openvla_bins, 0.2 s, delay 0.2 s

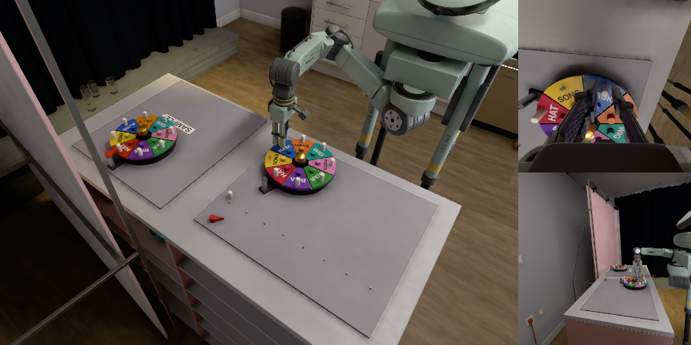R 76 -114 1175, 1 69 72, 54 -61 58, 24. Base. Camera 855, -1 -69 -72

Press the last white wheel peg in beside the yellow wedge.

108 138 106 128 128 128 51 128 128 128
